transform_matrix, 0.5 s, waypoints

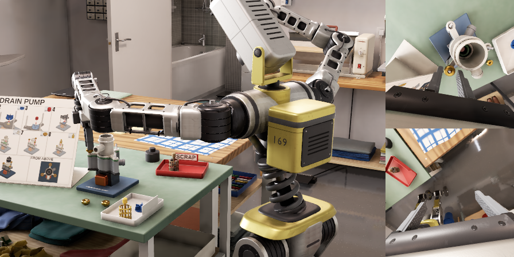R 370 -350 360, 0 0 -100, 0 -100 0, 110. L 561 278 148, -4 -3 -100, -92 40 2, 31. Base. Camera -962 1222 704, 71 -65 -27, -68 -74 0
right matrix: 1.000 -0.001 0.000 0.370 -0.001 -1.000 0.001 -0.350 0.000 -0.001 -1.000 0.360; gripper: 0.110
left matrix: -0.397 -0.917 -0.036 0.561 -0.917 0.398 -0.035 0.278 0.046 0.019 -0.999 0.148; gripper: 0.031
base: 0.000 0.000 0.000

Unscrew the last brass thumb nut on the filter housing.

right matrix: 1.000 -0.001 0.000 0.370 -0.001 -1.000 0.000 -0.350 0.000 0.000 -1.000 0.360
left matrix: -0.997 -0.061 -0.038 0.560 -0.060 0.998 -0.028 0.278 0.039 -0.025 -0.999 0.137
